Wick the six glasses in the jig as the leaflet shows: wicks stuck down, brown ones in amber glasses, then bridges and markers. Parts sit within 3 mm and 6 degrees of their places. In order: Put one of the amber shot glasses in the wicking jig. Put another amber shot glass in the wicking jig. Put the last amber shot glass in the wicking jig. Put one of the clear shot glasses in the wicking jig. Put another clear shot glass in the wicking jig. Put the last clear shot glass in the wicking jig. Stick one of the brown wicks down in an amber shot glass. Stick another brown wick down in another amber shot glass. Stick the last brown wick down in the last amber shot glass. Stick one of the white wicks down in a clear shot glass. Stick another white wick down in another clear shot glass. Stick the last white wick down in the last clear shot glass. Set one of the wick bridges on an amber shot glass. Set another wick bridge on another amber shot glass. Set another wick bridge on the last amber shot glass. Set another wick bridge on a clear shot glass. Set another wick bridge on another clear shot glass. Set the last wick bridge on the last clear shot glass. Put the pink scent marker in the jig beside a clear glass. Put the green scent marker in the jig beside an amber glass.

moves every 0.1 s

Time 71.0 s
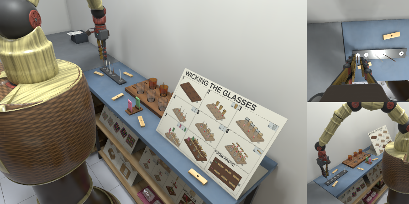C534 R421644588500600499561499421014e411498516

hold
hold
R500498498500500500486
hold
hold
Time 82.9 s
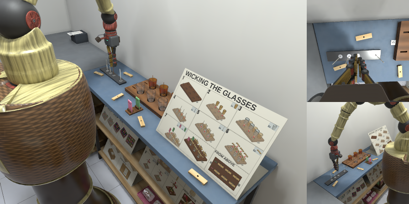C534 R440645563499600499561500421001e423489506

hold
R500496498
R500489498
R502478497
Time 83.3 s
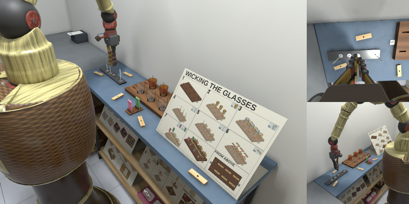C534 R440643563499600499561500421001e423488505

R507465493
R514456487
R523457478
R532464471
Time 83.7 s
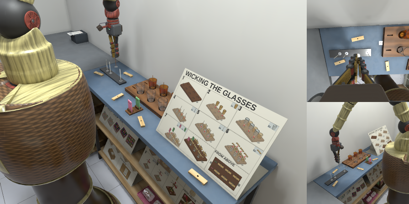C534 R446628559499600500561500421001e424476496

R538475466
R542483464
R543491462
R543495461
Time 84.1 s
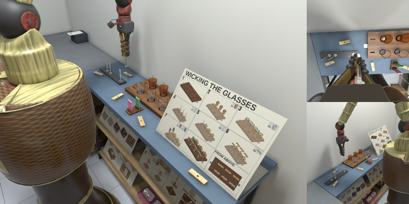C534 R465620542499600500561501421001e432469485

R543499460
R544499460
R544499460
R544499461
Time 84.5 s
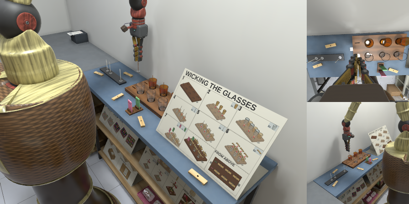C534 R481620528498600500561501421001e441468477

R544499461
R544499461
R544499461
R543500461
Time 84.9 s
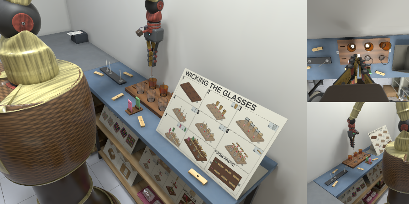C534 R499620512498600500561501421001e451468468

R543501461
R543502461
R543504462499500498500
R541508463
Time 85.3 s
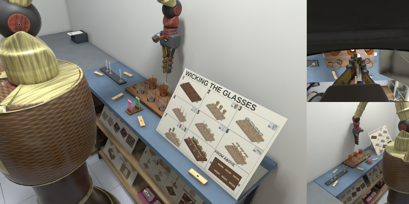C534 R520622495499600500561501421001e460471461

R535513469
R525519477
R513526488
R504531496
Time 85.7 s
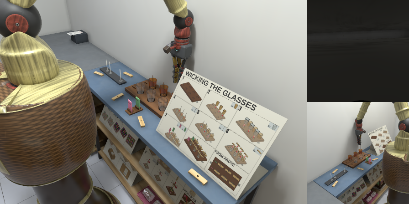C534 R529629487499600500561500421001e470478457

R498531500
R498527501
R498518500
R499510499
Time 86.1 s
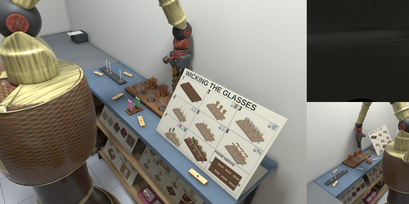C534 R529642487500600499561500421001e474486460

R499503499
hold
hold
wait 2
R499498501
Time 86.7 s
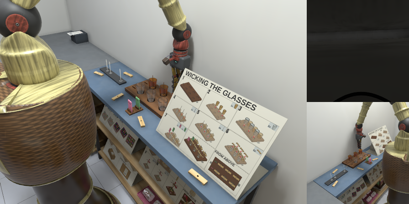C534 R529642486500600499561500421001e475487460

hold
hold
R498498500
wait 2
R499500499
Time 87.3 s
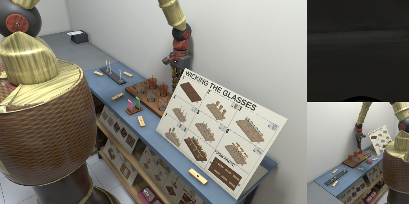C534 R529642487500600499561500421001e474487460

R498502499
hold
R499500500
R499500500
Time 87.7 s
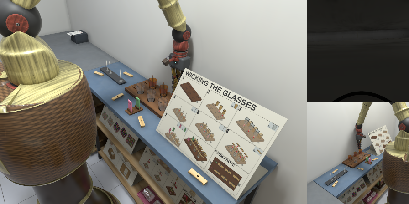C534 R529644487500600499561500421001e475488460

hold
hold
hold
R498498499
R498497499
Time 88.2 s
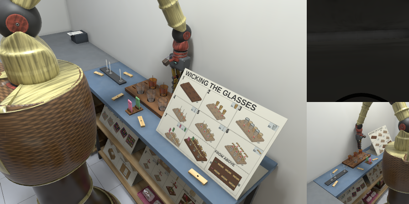C534 R529644487500600499561500421001e475488460

R498495499
R499493500
hold
hold
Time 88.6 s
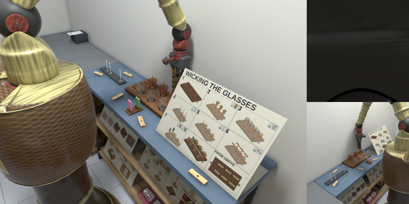C534 R529642486500600499561500421001e474487460

hold
hold
R499500500
R499501500
R499501500
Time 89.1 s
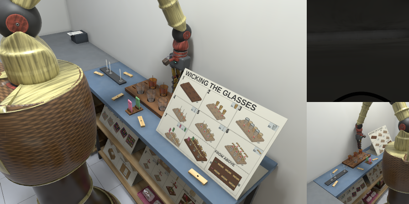C534 R529643487500600499561500421001e475487460

R499499500501500500510
R498498500501500500508
R498498500500500500500
hold
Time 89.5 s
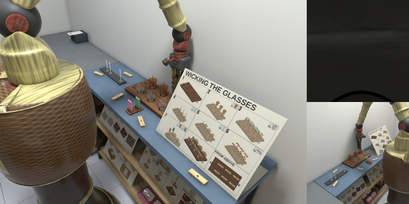C534 R529643487499600500561500421007e475487460

R499498500
hold
hold
hold
R498489499
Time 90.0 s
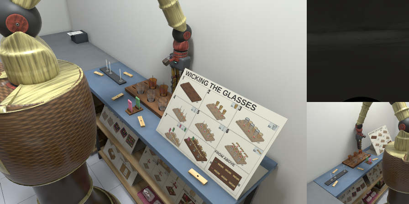C534 R529643487499600500561500421014e475488460

R497478500
R494465505
R487459511
R477462521
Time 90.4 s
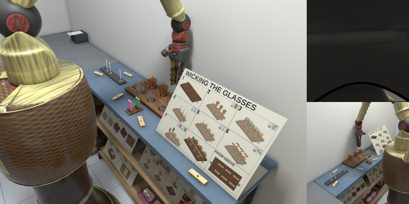C534 R528634488500600500561500421014e469479459

R466472529
R459484535
R458491538500500501500
R458498538
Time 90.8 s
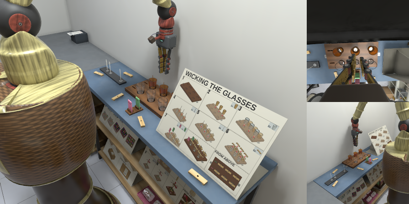C534 R512623503500600499561499421014e458472465

R458501538
R457503538
R458503538
R458504538
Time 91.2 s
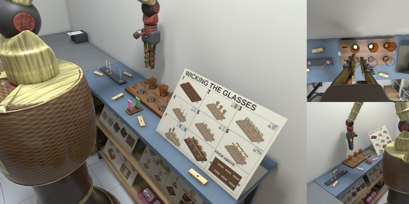C534 R494625519500600499561499421014e449471474

R458505537
R458504537
R459504537501500501500
R459504538
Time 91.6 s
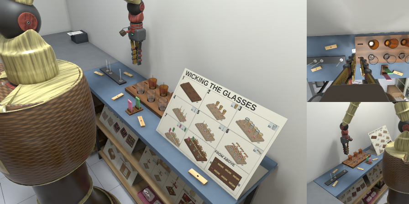C534 R477627535500600499561499421014e440473483

R459504537
R459504537
R459503537
R459504537
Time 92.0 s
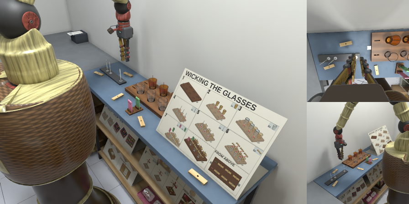C534 R459629551500600499561499421014e431477493

R459503537
R459505536
R459505536501500501500
R460507535
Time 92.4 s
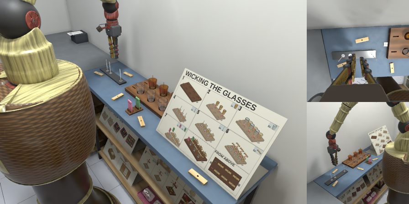C534 R441632567500600499561499421014e422482502

R463507534
R471509526
R479509519
R489508509
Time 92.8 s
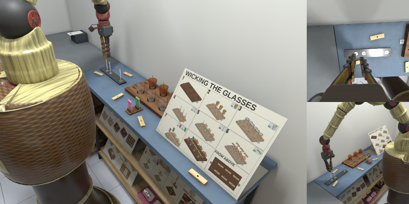C534 R428636579500600499561499421014e415489509

R496505502
R500502499
hold
hold
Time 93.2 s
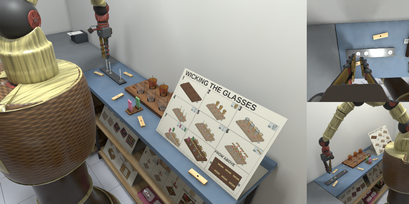C534 R427638580499600499561500421014e414490510

hold
hold
R501498498
R502498497
R502498497
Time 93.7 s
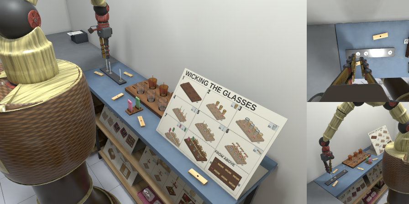C534 R428638580499600499561500421014e415490510

hold
hold
hold
R500504498
R500509498
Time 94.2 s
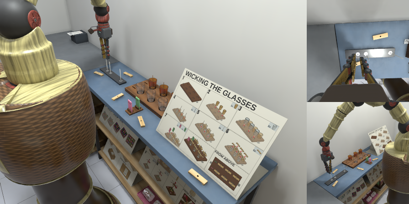C534 R428639580499600499561500421014e415491510

R500513498
R500511499
R500508498
R500503499
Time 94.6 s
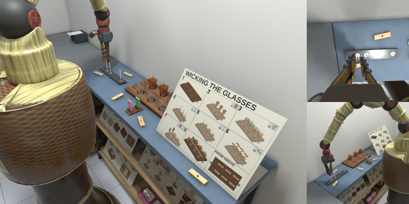C534 R428645580499600499561500421014e415494512

hold
hold
R501498499500500500486
hold
hold
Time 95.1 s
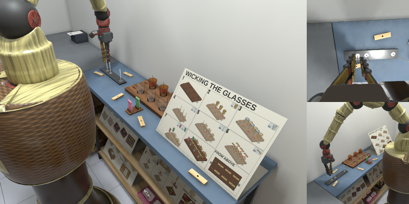C534 R428645580499600499561500421012e415495513

hold
R500498498
hold
hold
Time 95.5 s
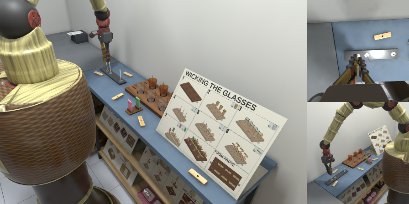C534 R428645580499600499561500421001e415495513

hold
R500497499
R500489499
R500478498
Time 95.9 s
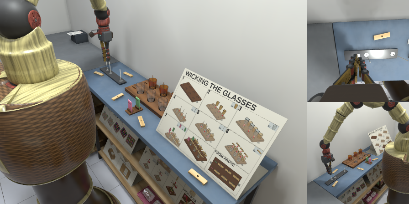C534 R428643580499600499561500421001e415494512

R501463497
R502453494
R506446492
R510447487
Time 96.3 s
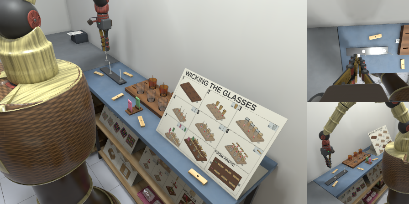C534 R429623578499600500561500421001e414481505

R516457480
R522470472
R528488464
R532499459
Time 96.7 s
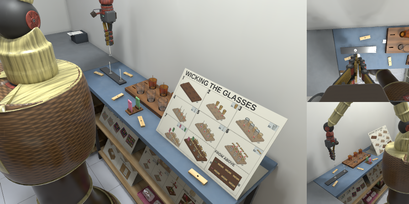C534 R439614566499600500561500421001e418470494

R535506456
R536506456
R535506455
R534506454
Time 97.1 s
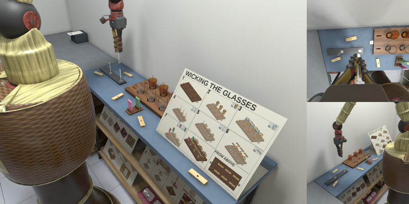C534 R454617548498600500561501421001e426467486

R535506455
R535507455
R536506456500500499500
R535506455
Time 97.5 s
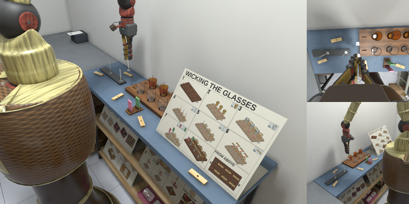C534 R467620531498600500561501421001e434466478

R535507455
R534509457
R528513465
R520519474
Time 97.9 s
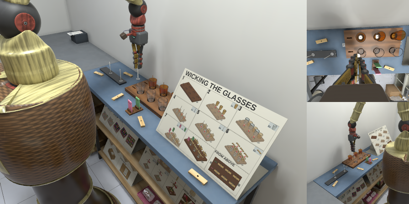C534 R482625513498600500561501421001e443467471

R510526486
R503531495
R499530500
R499526500
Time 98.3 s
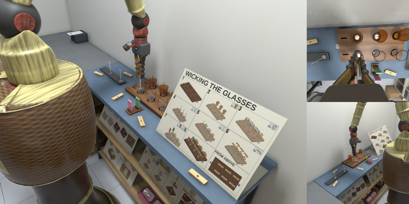C534 R484637511499600499561500421001e449475475

R499517499
R499509498
R500502499
hold
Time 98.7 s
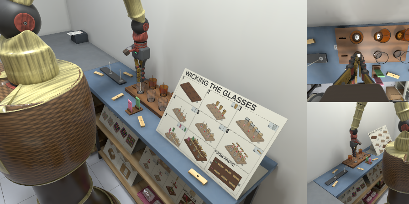C534 R484642511499600500561500421001e451479476

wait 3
R499499499
R499499500
hold
hold
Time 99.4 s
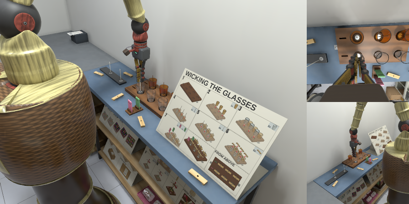C534 R484642511499600500561500421001e451479477

hold
R499500498
R500502498
R500502499
R500501500
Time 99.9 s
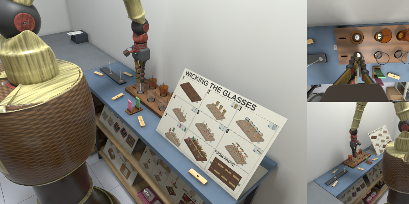C534 R484643511499600500561500421001e451480477

R499500499
R499501499
hold
hold
R499499498
